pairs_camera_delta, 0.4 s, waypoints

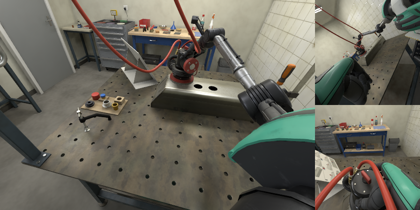R 155 -277 757, -58 39 72, 46 -57 68, 77, tips 20 4 124, 21 96 124, 3 97 125, -13 94 122, -27 88 110. L -450 152 158, 30 53 79, -73 67 -17, 0, tips 21 -44 80, 17 -47 124, 6 -44 75, -10 -40 66, -22 -38 60. Base. Head -32 38. Camera 564, 2 -77 -64

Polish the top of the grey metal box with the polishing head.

R: position x=+16 y=+5 z=+0 rotation rx=-0.5 ry=+0.4 rz=+1.1 grip=-15 thumb thumb_x=+0 thumb_y=+60 thumb_z=-20 index index_x=+0 index_y=-31 index_z=+0 middle middle_x=+2 middle_y=-25 middle_z=-2 ring ring_x=+1 ring_y=-7 ring_z=+0 little little_x=+0 little_y=+0 little_z=-1 | L: position x=+0 y=-1 z=+1 rotation rx=-0.1 ry=+0.0 rz=+0.0 thumb thumb_x=+0 thumb_y=+0 thumb_z=+0 index index_x=+0 index_y=-1 index_z=+1 middle middle_x=+0 middle_y=+0 middle_z=-1 ring ring_x=+0 ring_y=+0 ring_z=+0 little little_x=+0 little_y=+0 little_z=+0 | base forward=+0 left=+0 turn_left=+0.0
